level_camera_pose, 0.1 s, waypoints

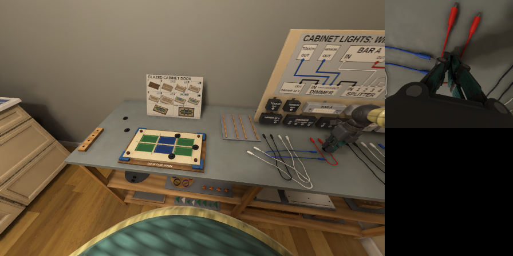R 769 572 455, 0 100 0, 99 0 -12, 8. Base. Camera 619, 0 68 73, 100 0 0
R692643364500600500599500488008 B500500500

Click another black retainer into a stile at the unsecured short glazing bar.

R691640364500600500599500488000
